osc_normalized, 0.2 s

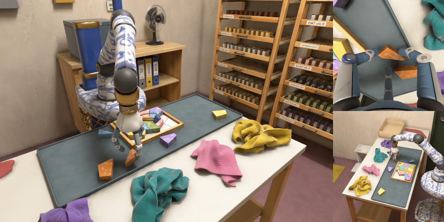R 569 -148 56, 0 0 -100, 44 -90 0, 53, tips 0 -35 147, 30 18 147, -30 17 146. Base. Camera 1124 -415 531, -70 53 -48, 60 80 -1

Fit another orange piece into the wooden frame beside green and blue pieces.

[0.000, -0.001, -0.039, 0.000, 0.000, 0.000, 0.35, 0.000, 0.028, 0.001, -0.036, -0.029, 0.000, 0.031, -0.018, 0.000, 0.000, 0.000, 0.000]
